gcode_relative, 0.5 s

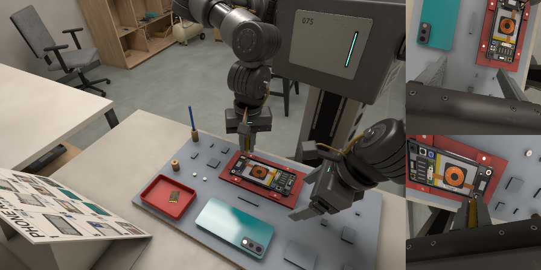R 480 4 87, 0 0 -100, 73 -68 0, 13. L 525 198 101, 11 -45 -88, -96 -26 1, 94. Camera 849 308 552, -45 -61 -65, -74 66 -10

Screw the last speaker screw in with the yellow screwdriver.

T1 G91 G1 X2.4 Y1.0 Z8.1 A-0.1 B0.0 C18.0 S0.0
